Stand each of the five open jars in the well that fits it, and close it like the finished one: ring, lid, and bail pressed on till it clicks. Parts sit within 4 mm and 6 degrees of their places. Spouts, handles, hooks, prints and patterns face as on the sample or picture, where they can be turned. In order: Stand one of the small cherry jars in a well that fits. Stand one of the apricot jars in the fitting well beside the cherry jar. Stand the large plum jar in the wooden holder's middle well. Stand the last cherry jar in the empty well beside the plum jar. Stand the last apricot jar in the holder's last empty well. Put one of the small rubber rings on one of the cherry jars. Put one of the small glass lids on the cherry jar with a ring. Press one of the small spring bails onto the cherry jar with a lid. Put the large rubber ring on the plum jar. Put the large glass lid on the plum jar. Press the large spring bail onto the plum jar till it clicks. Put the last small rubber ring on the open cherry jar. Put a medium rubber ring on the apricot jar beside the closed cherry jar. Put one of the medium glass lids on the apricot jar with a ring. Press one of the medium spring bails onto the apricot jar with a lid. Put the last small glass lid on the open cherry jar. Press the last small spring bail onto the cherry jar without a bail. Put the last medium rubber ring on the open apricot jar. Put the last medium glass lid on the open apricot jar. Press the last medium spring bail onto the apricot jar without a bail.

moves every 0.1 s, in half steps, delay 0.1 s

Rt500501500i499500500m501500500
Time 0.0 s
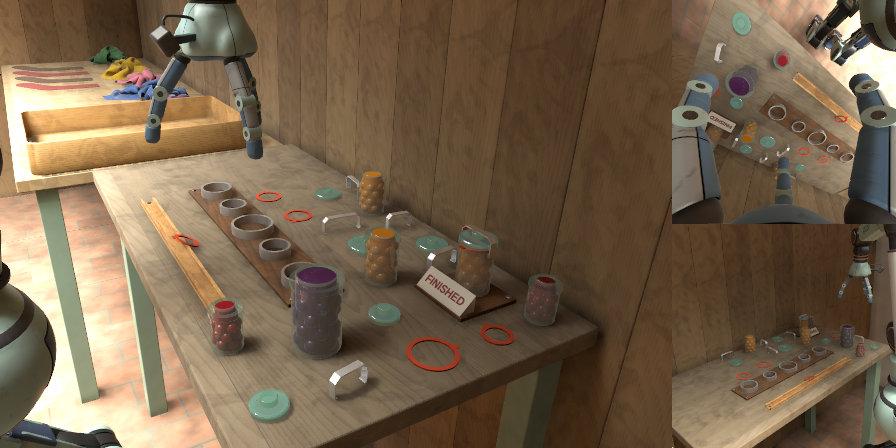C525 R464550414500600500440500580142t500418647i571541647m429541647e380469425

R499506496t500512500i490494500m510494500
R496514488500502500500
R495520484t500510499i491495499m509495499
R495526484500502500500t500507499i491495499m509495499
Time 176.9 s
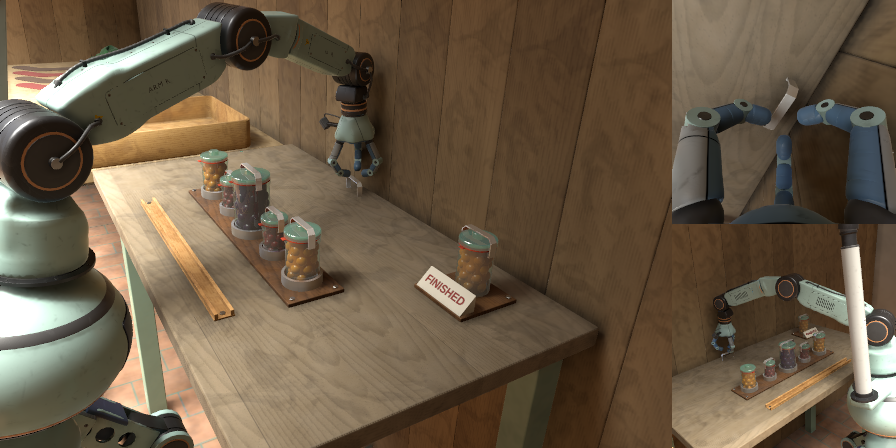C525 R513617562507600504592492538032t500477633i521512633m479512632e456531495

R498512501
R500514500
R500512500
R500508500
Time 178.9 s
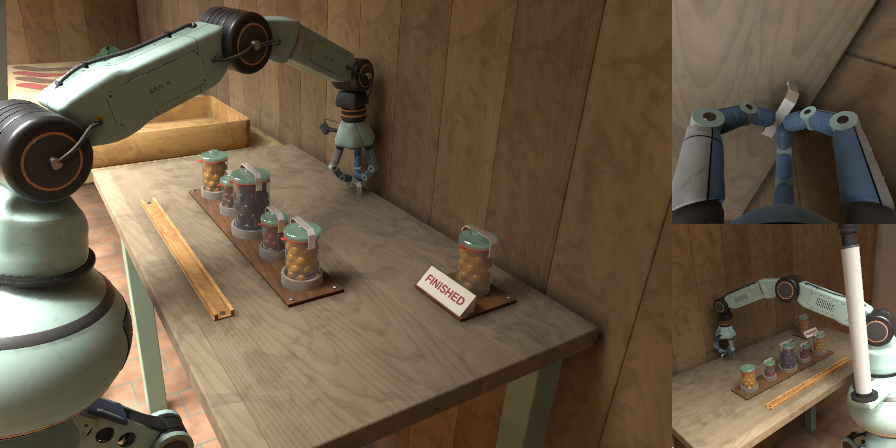C525 R513620562507600504592492538007t500481633i507504634m493504633e456532495

R472456496500498500500i495497496m505497496
R446448491
R423448488498496501500
R412454486498496504500
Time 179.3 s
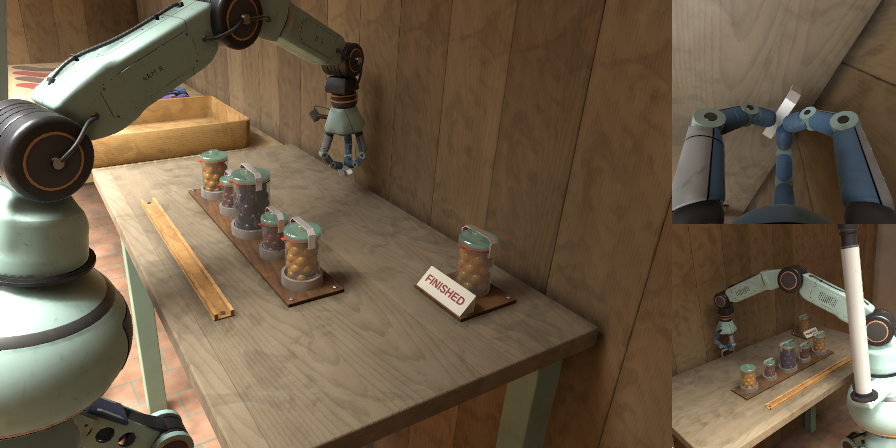C525 R505610561507600504592492539007t500482633i506504633m493504632e452522493

R408460484498496504500
R408464484498496504500
R406466485497496502500
R404468485497496502500
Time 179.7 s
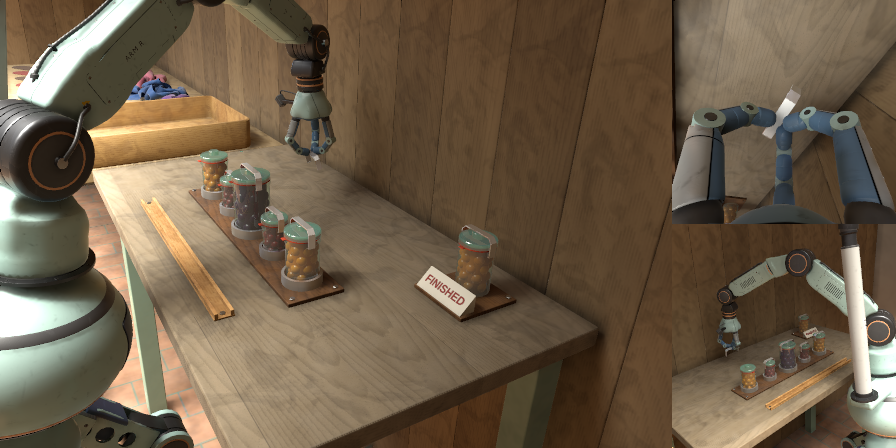C525 R483601557505600503590494542007t500482633i506504633m493504632e440502487

R405468484498496504500
R405468484498494504500
R405468484498494504500
R404470485498496504500
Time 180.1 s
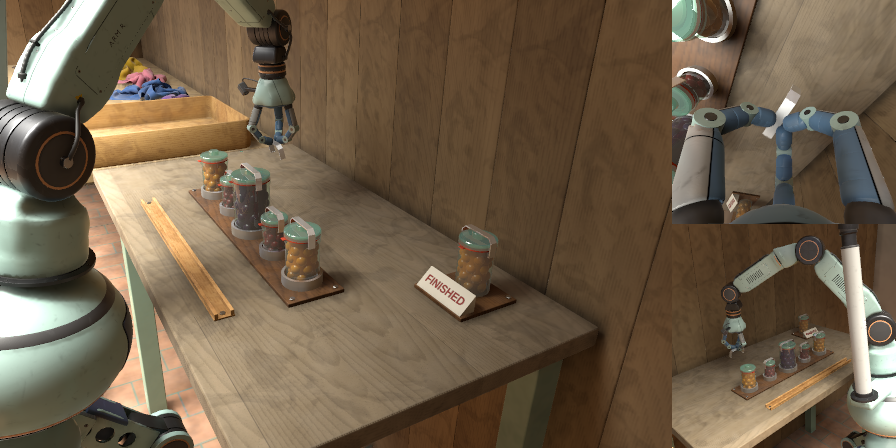C525 R462594554503600502589496546007t500482633i506504633m493504632e430491481

R404472485498496504500
R404474485498496504500
R408482484498496504500
R415490487
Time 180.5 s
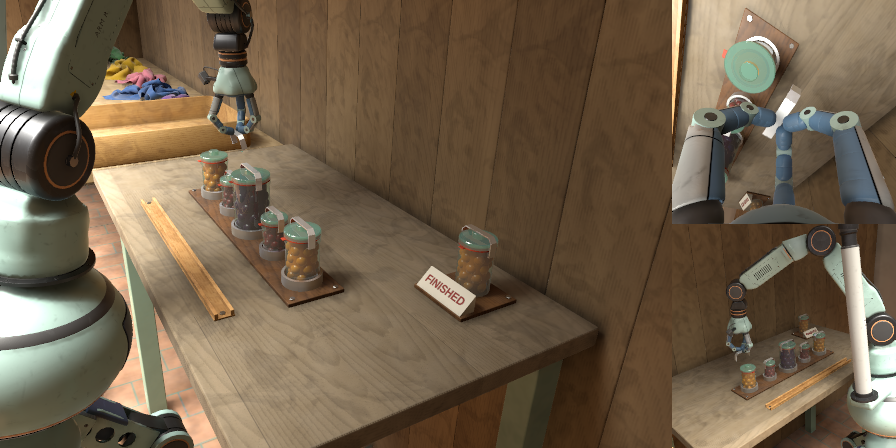C525 R441588550501600501587498549007t500482633i506504633m493504632e421484475

R444508492497498502500
R474520495
R493518498
R498506501501500502500
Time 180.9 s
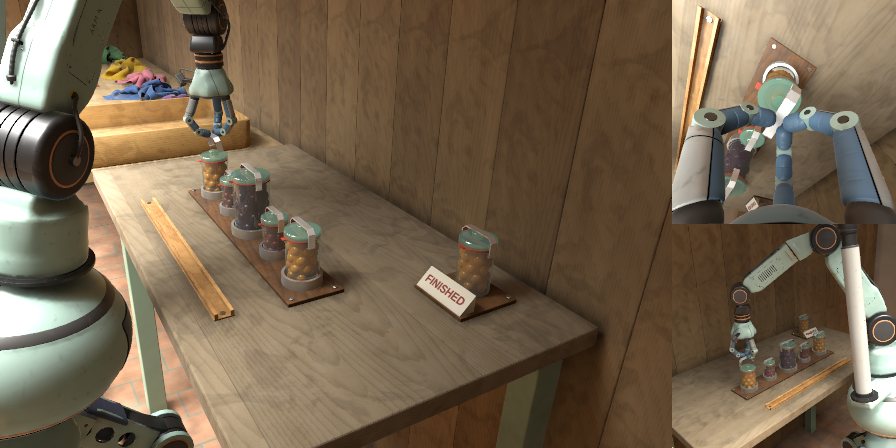C525 R433591549501600500587500549007t500482633i506504633m493504632e419483475

hold
hold
R502506499
R503514498
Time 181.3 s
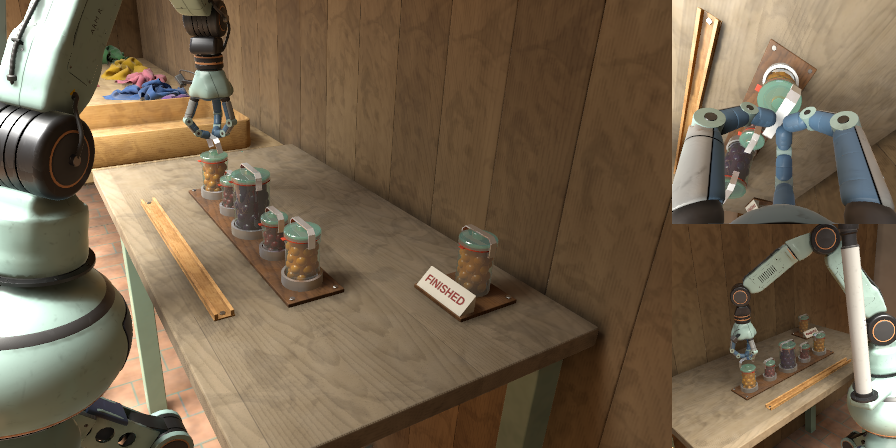C525 R433591549500600500587500549007t500482633i506504633m493504632e419483475

R502518499
R500520500
R500520500
R500520500
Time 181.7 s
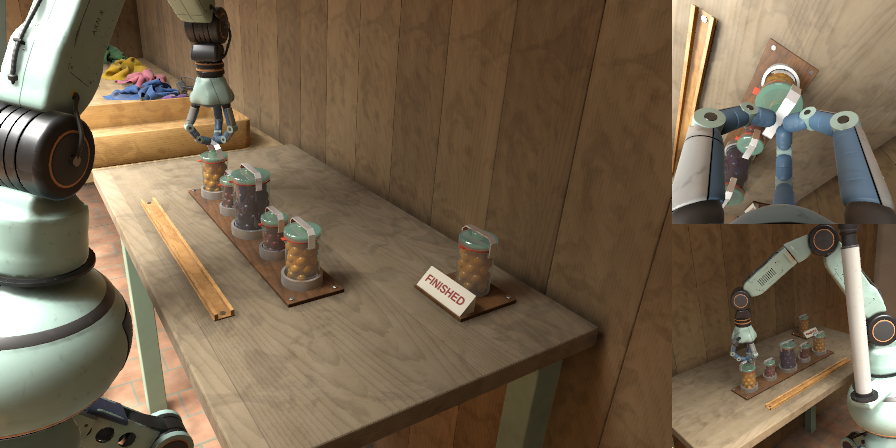C525 R433595549500600500587500549007t500482633i506504633m493504632e420484477

R500514500
R500512500
R503512500
R503514500
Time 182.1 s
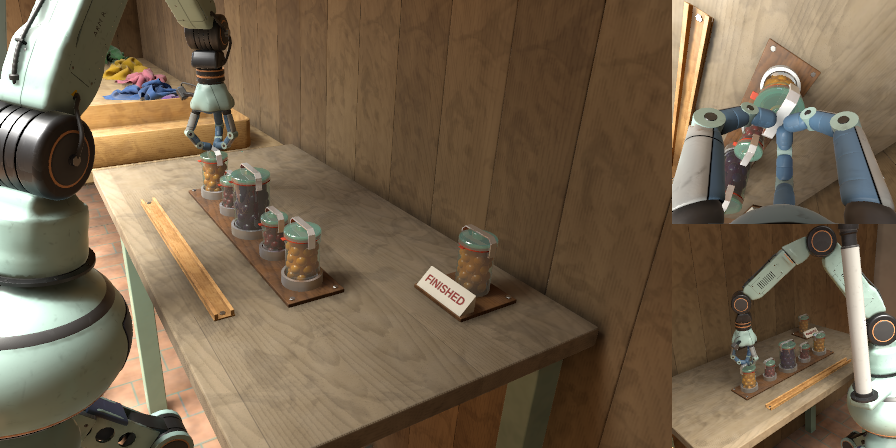C525 R433598549500600500587500549007t500483633i506505633m493505633e420485478

R500516500
R500520500
R500522500
R500524500
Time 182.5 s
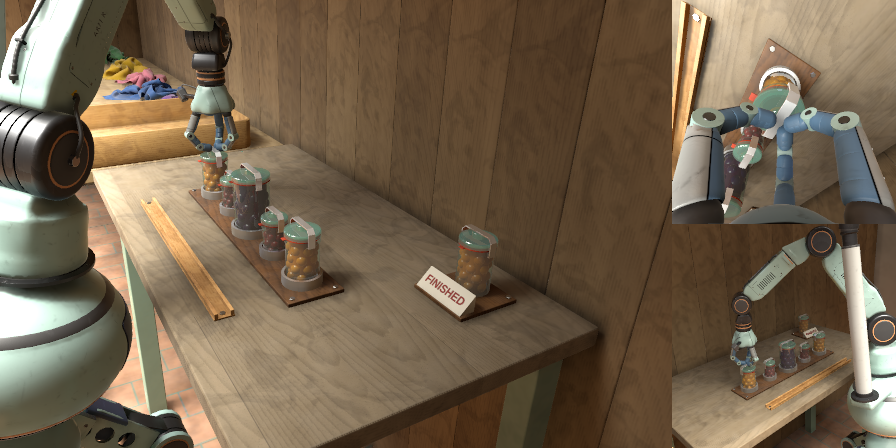C525 R433599549500600501587500549007t500482631i506505632m493505632e420486479

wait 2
R500516500t500504500i497497498m503497498
R500510500t500500501i504501500m496501500
R500508500t500496501i512505501m489505501
R500504500t500494502i514506502m487506502
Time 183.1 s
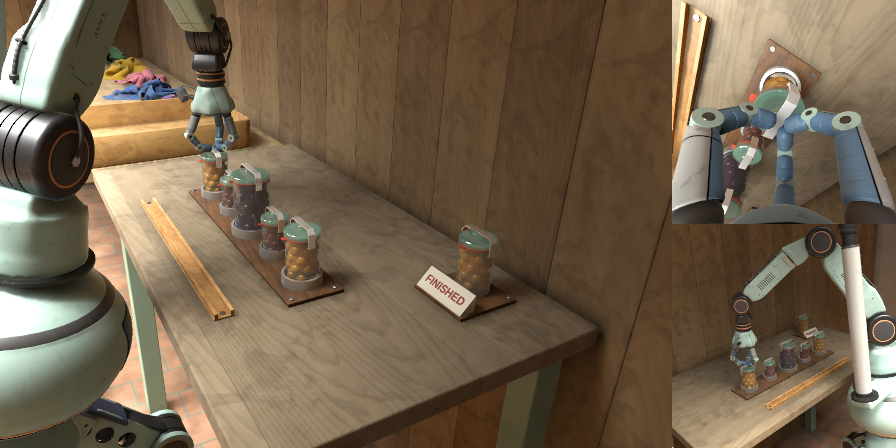C525 R433599549500600501587500549008t500483631i506506631m493506631e420486479

R503500500t500493503i515507502m485507502
Rt500494503i508504501m492504501
R500500500t500495503i503501500m497502500
R499498498t500495503
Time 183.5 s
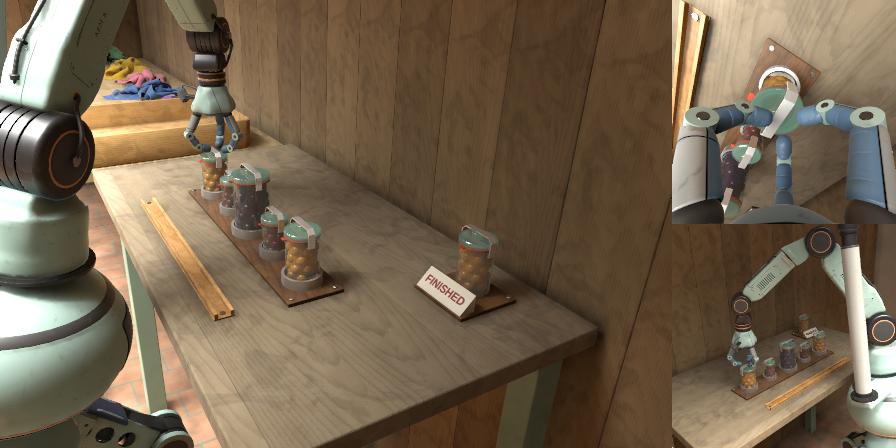C525 R433599549500600500587500549031t500478631i521512633m479512632e420486479

R499492498i499500500m501500500
R499484498t500498501i499500500
R500470500t500502499
R500456500
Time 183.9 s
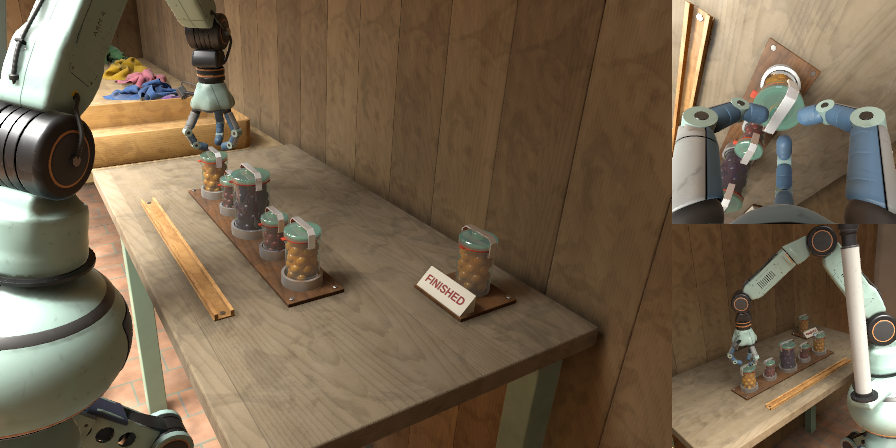C525 R433597549500600500587500549033t500474634i520512633m479512632e420485478

R499434498
R500418493
R498416471
R495424446t500494500i506503500m494503500
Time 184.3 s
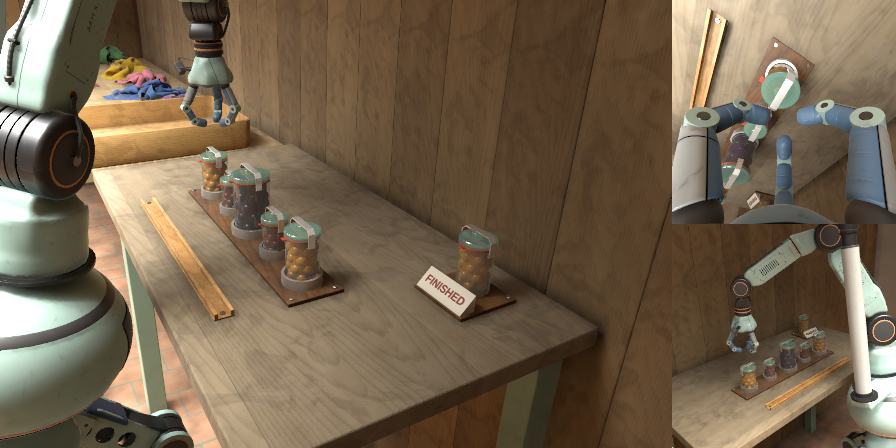C525 R433579546500600501587500549032t500476633i520512633m480512632e418479468

R493442425t500490504i513507508m487507508
R492458413t500493504i505503500m495502500
R492470406t500493505i511507510m489506510
R493478400t500493505i506504505m494504505
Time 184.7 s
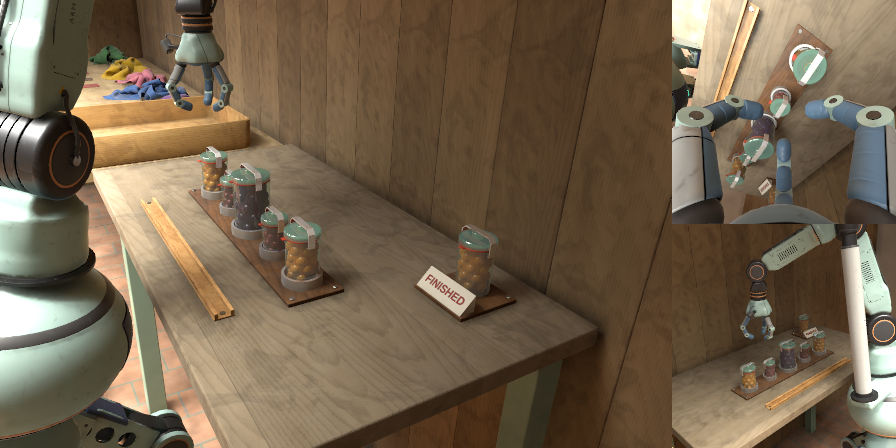C525 R431570531500600501587499549049t500467637i528516636m472516636e415473454

R493484400t500483509i516509510m484510510
R493488400t500493505i503501503m498502503
R493490405t500490504i510506503m490506503
R494492412t500483502i516509501m484509501
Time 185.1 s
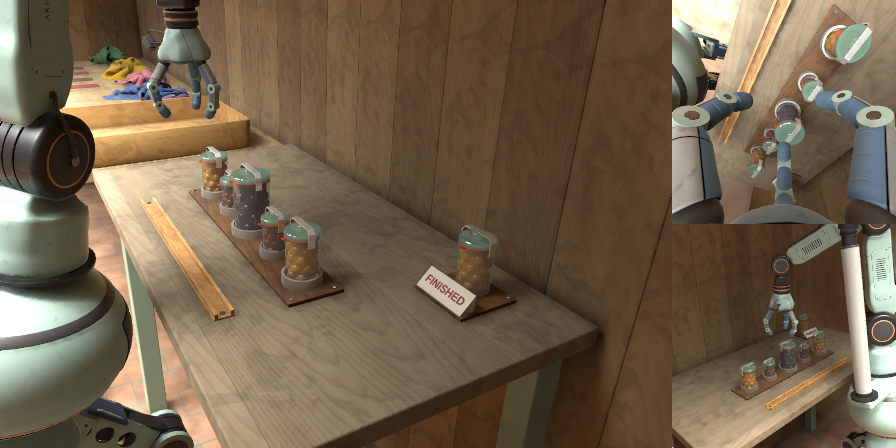C525 R430566509500600501587499549075t500455645i540523645m461523645e410469434

R495494434t500468502i527516501m473515501
R496496455t500469500i525515500m474514500
R499498478
R500500493t500492499i507504499
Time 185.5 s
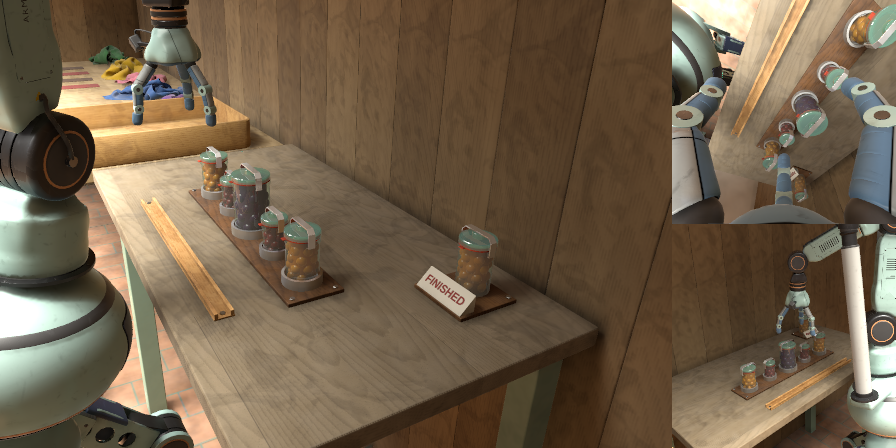C525 R428565496500600501587499549140t500422647i567539647m433539647e405469420

hold
hold
hold
hold
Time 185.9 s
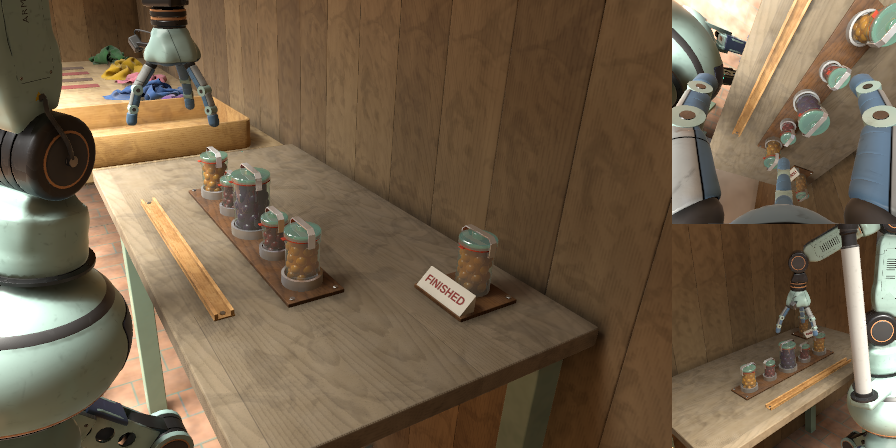C525 R428565496500600500587500549142t500418646i571541646m429541646e404469419

hold
hold
hold
hold
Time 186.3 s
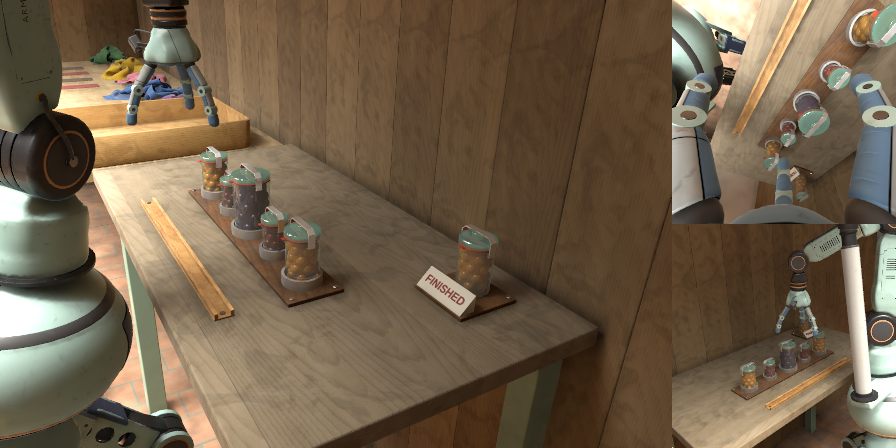C525 R428565496500600500587500549142t500418646i571541646m429541646e404469419

hold
hold
hold
hold
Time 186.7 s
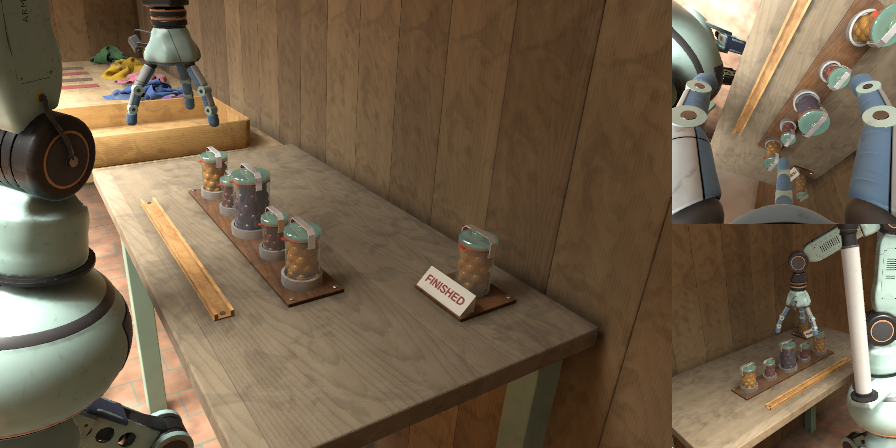C525 R428565496500600500587500549142t500418646i571541646m429541646e404469419

done
